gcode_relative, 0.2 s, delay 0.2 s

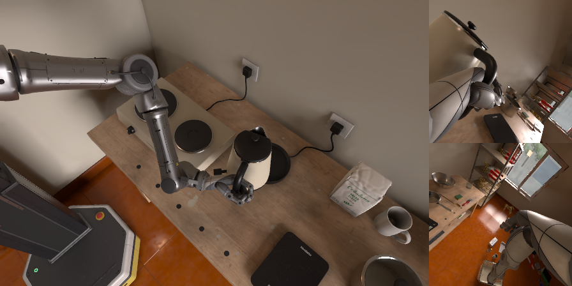R 673 57 1481, 0 0 -100, 100 0 0, 104, tips 9 -10 133, 25 112 135, 7 113 135, -11 113 131. L 598 578 982, 97 -21 -13, -23 -94 -23, 0, tips 24 -67 104, 25 -66 118, 6 -44 68, -11 -40 64. Camera 723 327 1790, -37 37 -85, 73 69 -1

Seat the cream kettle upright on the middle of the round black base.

T1 G91 G1 X0.0 Y-0.1 Z0.0
T2 G91 G1 X16.4 Y37.3 Z0.5 A0.0 B-0.2 C4.5 S0.0
T2 M100 (thumb) 0.0 0.4 -0.2
